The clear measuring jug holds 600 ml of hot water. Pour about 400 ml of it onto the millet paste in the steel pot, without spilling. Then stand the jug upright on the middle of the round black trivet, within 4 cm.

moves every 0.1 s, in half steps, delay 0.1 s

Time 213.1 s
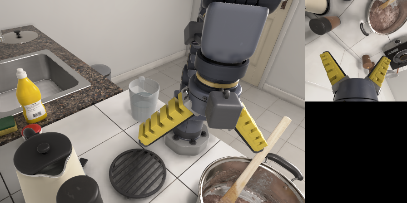C537 R516550295499600501600501497088e526492342

hold
R498502511502502500500
R494506526504506499495
R488510542508510498500
R485510555510514498495
R482514570512518497500
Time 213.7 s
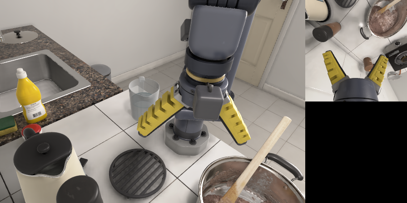C537 R514552302501600505600500492081e525491345

R478520588516522496494
R473520599517524496500
R473522601517526496494
R473522601517526494500
R471522600517524492494
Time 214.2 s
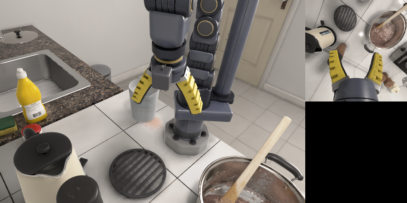C537 R506558331508598520594499467069e520489362

R471526600517524492500
R471524600517524492493
R471526602516524490500
R471528600516524488494
R471528600516524488500
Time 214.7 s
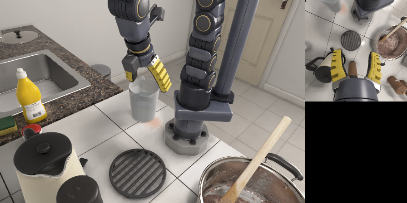C537 R498565359523592530584497446055e510491376

R469526600514524488493
R471528600514524488500
R470530598513524487493
R468532598513524485500
R468534598511522485494
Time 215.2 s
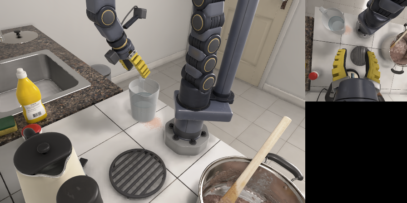C537 R491572383540585534570495429045e500496387

R470534598511522485500
R470536598510522483493
R468538598510522483500
R470540596508522484493
R472542595508520482500
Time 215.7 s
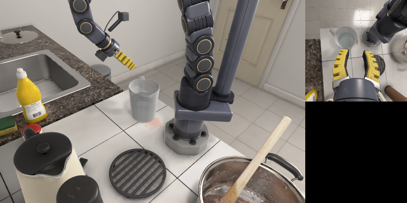C537 R482582410560574530552492415032e483506402

R469546594505520480493
R473550591505520480500
R475554591505520480500
R478560588503518479500
R481566583501518477500
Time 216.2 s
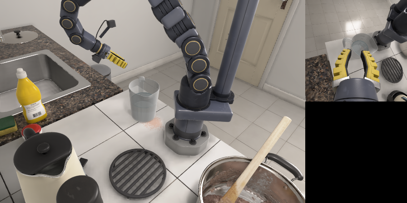C537 R475596436578559520533488406025e465525419

R492572570497516478500
R505576556495514481500
R517570537496510484500
R527556518498506490500
R528540506497502497500
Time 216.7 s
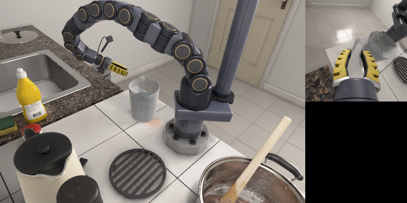C537 R477616452590543506516480403025e452555431

R519524502
R510510500500500500500
R504502499
hold
R500500500
hold
R504502499
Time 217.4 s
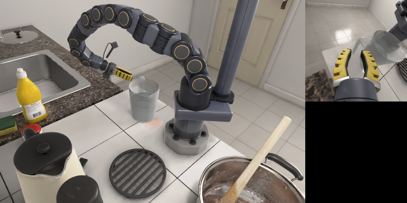C537 R480620452590543506516480403025e453557432

R508504498
R518510500
R529516501498502500500
R533516500
R533516500
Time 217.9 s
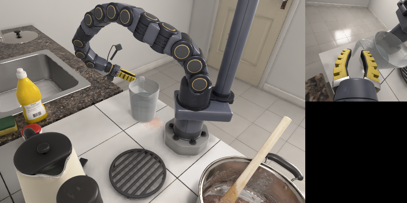C537 R485622452590543505515479403025e456557434

R531514501
R528510504502500500500
R523506503
R518502500
R510500500
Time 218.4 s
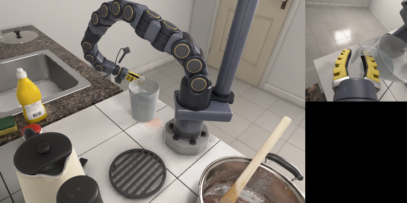C537 R492625452590543505515479403025e460558438

hold
hold
R500498500500500500474
hold
hold
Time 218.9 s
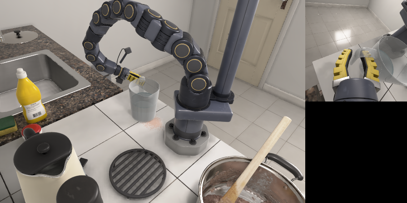C537 R493625452590543505515479403012e461558439

R500500500
hold
hold
R500500500494500499500
R500498498491500498500
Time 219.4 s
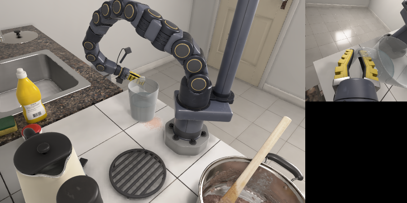C537 R493625452590543506515480403008e461558439

R500492498491500496500
R500486500489500497500
R500476500485500496500
R500468500485500496500
R500464500487500497500
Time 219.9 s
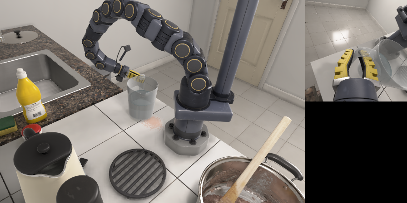C537 R493620452591541502515472405009e461555440

R500466498
R500476498493500498500
R500486500
hold
hold
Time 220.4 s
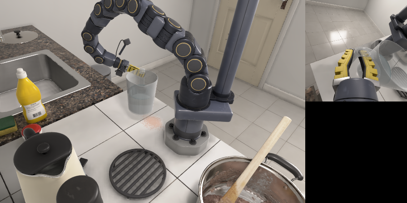C537 R493615452592539501514470406009e463552440

R500498500494500499500
R500496500492500500500
hold
hold
R498496492
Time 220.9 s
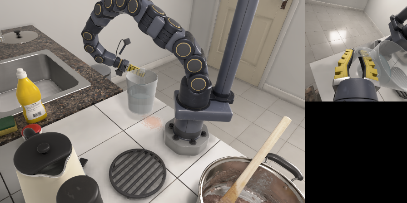C537 R493615452592540500514468406009e463551440

R500490484496498499500
R501482469
R500476457498498500500
R498468439
R500462424498498499500
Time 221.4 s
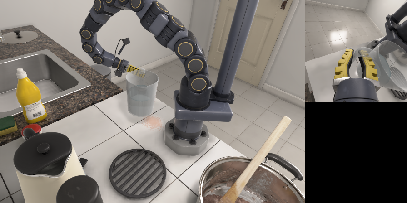C537 R493610442592540503516470406009e464546435

R499454412500498500500
R501450403500498500500e499452436
R501450401500498500500e492448424
R505448400502498500500
R509448399504498499500
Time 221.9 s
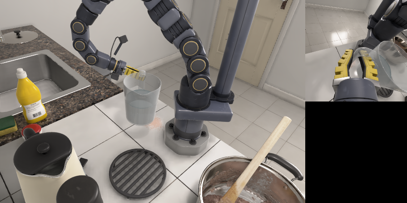C537 R494599419592540507518475405009e464535421

R512450398502496500500
R515452400504496501500
R519450401506496501500
R526450403508496500500
R534452403511496502500
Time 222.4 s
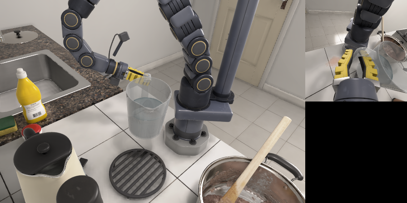C537 R499586392591540514522484404009e468523399

R543454407513496501500
R553456411515496501500
R565460420519496502500e550472424
R578464430521496503500e557476429
R588472446524496505500e564480431
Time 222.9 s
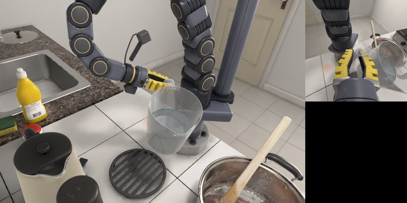C537 R514575368589538526527503404009e479514375

R598480462526496504500e571486436
R594488479526496504500e567492447
R582496490522496505500e558498459
R568500500517498504500e545502473
R550500504511498503500e533504482
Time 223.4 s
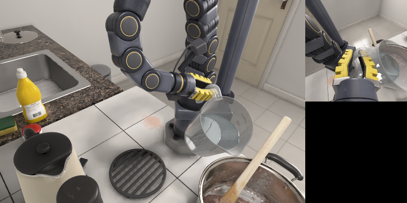C537 R538572361585534540531529409008e498510359

R534500504507500502500e522504489
R521500503502500501500e511504493
R509498502500500500500e501502498
Re498502499
hold
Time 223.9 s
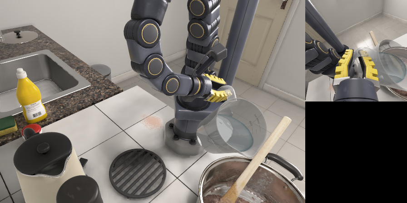C537 R545573362584533543531536412008e504510356

hold
R500498498500500500500
R500498498504500501500
R501498498509500504500
R501500496514500505500
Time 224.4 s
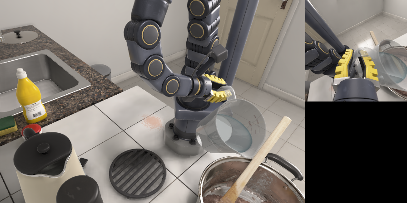C537 R545573362584532544530541414008e505510354

R501500494518500506500
R502500491520500507500
R503500489520502507500
R505500488520502507500
R503500487520502507500
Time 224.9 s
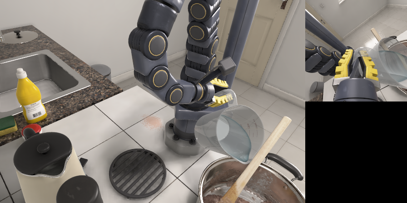C537 R546573360582530549526557422007e508512348

R503500487518502506500e501510479
R503500485516502506500e492510485
R503500487516502506500e495508487
R503500487516502506500e497508486
R503500487515502504500e497510486
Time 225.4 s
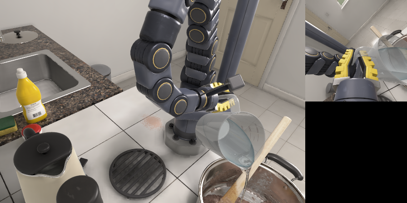C537 R547574356581526553520572434006e509514343

R503498487515500504500e496510484
R503498487515500504500e496510484
R503500487515500504500e496510484
R503500485515500504500e496512484
R504498483515500504500e498510484
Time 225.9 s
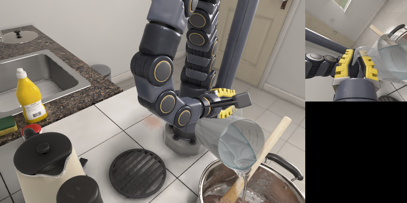C537 R547575352580521557516583447006e509518337

R504498485515502504500e498510484
R503500487513502503500e495512487
R501500487511500503500e493512487
R502500491509500502500e492508494
R501498494504500501500e491506498
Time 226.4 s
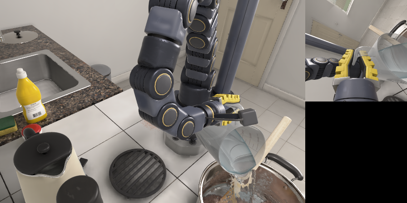C537 R548575348579518559513589456005e508520334

R499498496502500501500e494502499
hold
hold
hold
hold
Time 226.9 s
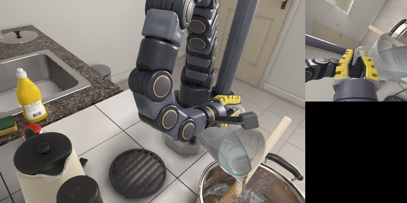C537 R548575348579517559512590458005e507521334

hold
hold
hold
hold
hold
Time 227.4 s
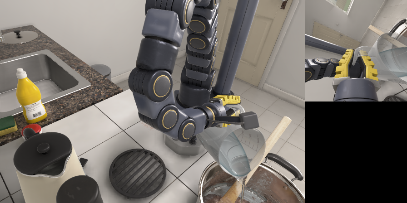C537 R548575348579517559512590458005e507521334

hold
hold
hold
hold
hold
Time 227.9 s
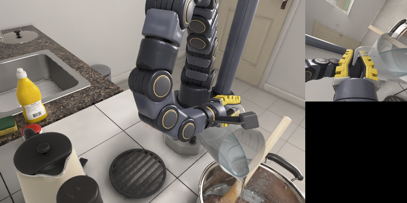C537 R548575348579517559512590458005e507521334

hold
R499498506496500499500
R499498513491500496500
R495496522482500494500
R493494531474500494500
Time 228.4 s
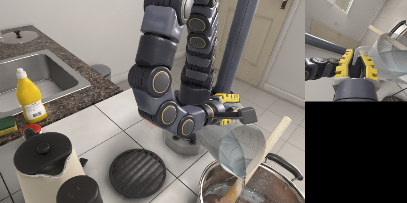C537 R548575350579519558513587453005e506520335

R492494535469500493500
R492494535466500494500
R490490533465502492500
R486488528465502492500
R477478514466504494500
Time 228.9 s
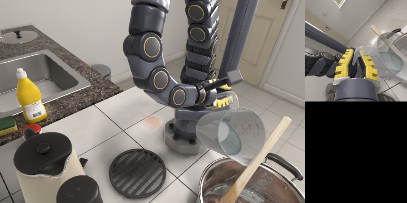C537 R546573359582530549518568429005e501514351

R467470502466506494500
R459470491466510494500
R454476487466512494500
R447486486468514495500
R442498491468516495500
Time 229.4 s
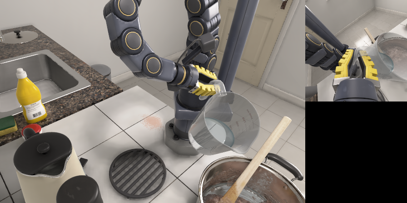C537 R535567358587539530514540409005e495508369

R440512500468518497500
R438526507468520497500
R434544516469520499500
R434560524470520503500
R438572532474520504500
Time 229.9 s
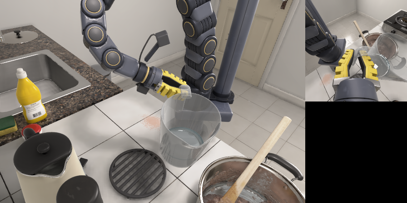C537 R518574360591542502497512401005e481514386

R443578538476518504500
R451582543480516503500
R457584545482514502500
R462586546484512504500
R468586545487510505500
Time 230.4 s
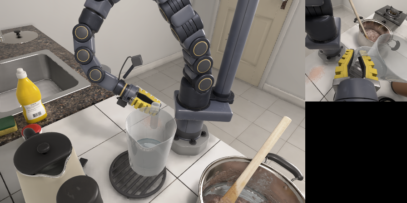C537 R503599372588542478480492402006e467537407

R478578538490508502500
R486570528494506501500
R490556519496504501500
R494540510
R499526502
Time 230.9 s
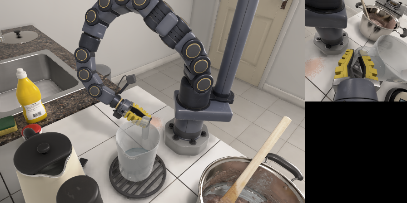C537 R500616379586542472475488404006e462550412

R500516502
R500506502
R500500500499500502500
hold
hold
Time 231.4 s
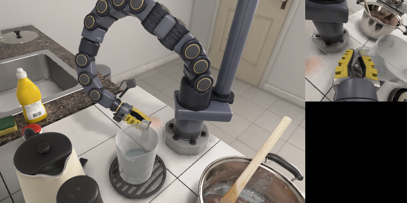C537 R500619379586543472475487404006e461554412

R500504500498500500520
R500506500
R500508500
R500508500
hold
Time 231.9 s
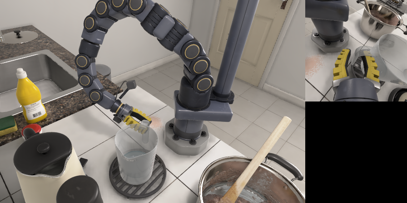C537 R500621379586542472475486404028e461555412

hold
hold
R494496501502500500500
R484492504
R473488509
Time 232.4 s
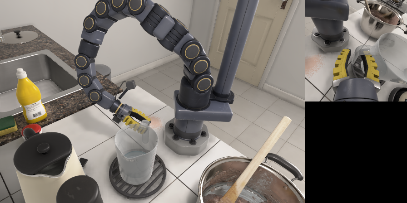C537 R499621379586543472475487404028e461555412

R464480513
R452466516499502502500
R450450516499502504534
R458438514502502510500
R470428511503502514534
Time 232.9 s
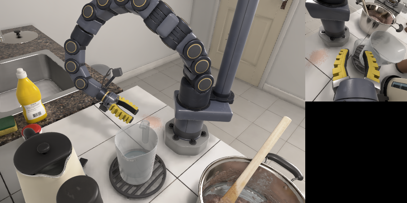C537 R487611383585545471475486404047e460547413

R479432507504502516500
R489444505503502514500
R494460501502502508500
R496476501501500504500
R498490500500500502500
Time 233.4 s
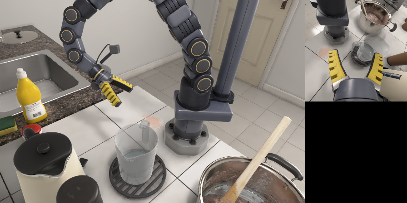C537 R483596384578555471475486404071e468531416

hold
hold
hold
hold
hold
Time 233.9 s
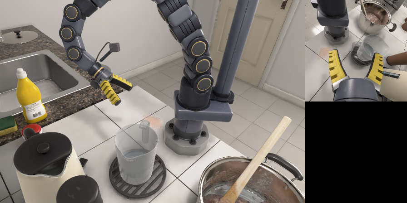C537 R483595385578556471475486404071e468529416

hold
hold
hold
hold
hold
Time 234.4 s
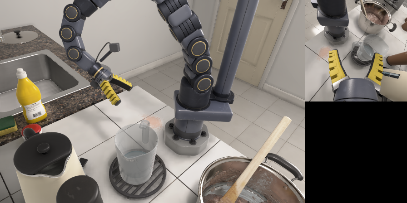C537 R483595385578556471475486404071e468530416

hold
hold
hold
hold
hold
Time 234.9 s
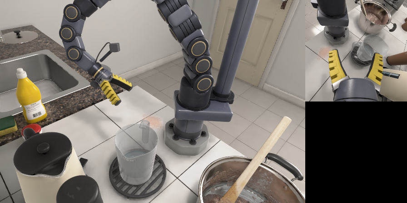C537 R483595385578556471475486404071e468530416

done
